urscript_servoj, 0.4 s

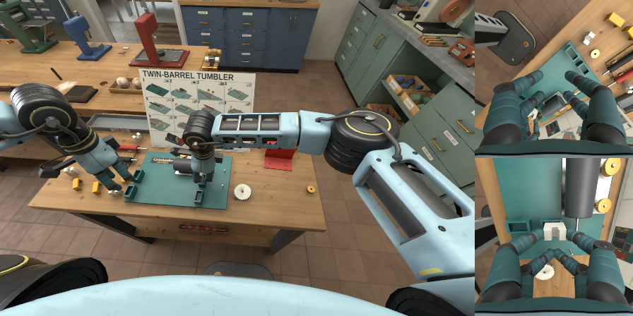R joints 85 -4 -98 82 -99 75 -92, 411 135 86, 9 11 -99, 100 -1 9, 26, tips 19 -20 130, 19 23 131, -19 5 131, -19 -5 131. L joints 26 101 -25 135 -82 84 87, 330 339 176, 0 0 -100, 67 74 0, 31, tips 18 24 131, 19 -24 132, -19 -23 131, -19 23 131. Torso joints 770. Base. Camera 126 9 580, 58 4 -81, 8 -100 0
servoj([1.4804, -0.0677, -1.7060, 1.4241, -1.7303, 1.3157, -1.6122]) # right
rq_move(195) # right
set_thumb([0.019, -0.020, 0.130]) # right
set_index([0.019, 0.023, 0.131]) # right
set_middle([-0.019, 0.005, 0.131]) # right
set_ring([-0.019, -0.005, 0.131]) # right
servoj([0.4539, 1.7653, -0.4384, 2.3558, -1.4361, 1.4600, 1.5240]) # left
rq_move(184) # left
set_thumb([0.018, 0.024, 0.131]) # left
set_index([0.019, -0.024, 0.132]) # left
set_middle([-0.019, -0.023, 0.131]) # left
set_ring([-0.019, 0.023, 0.131]) # left
set_torso([0.770])
set_base([0.000, 0.000, 0.0000])

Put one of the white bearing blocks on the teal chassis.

servoj([1.4480, 0.0356, -1.7392, 1.5739, -1.8502, 1.1775, -1.5185]) # right
rq_move(228) # right
set_thumb([0.019, -0.009, 0.126]) # right
set_index([0.019, 0.003, 0.124]) # right
set_middle([-0.019, -0.014, 0.120]) # right
set_ring([-0.019, 0.014, 0.121]) # right
servoj([0.4543, 1.7681, -0.4413, 2.3538, -1.4356, 1.4570, 1.5203]) # left
rq_move(185) # left
set_base([0.000, 0.000, 0.0001])
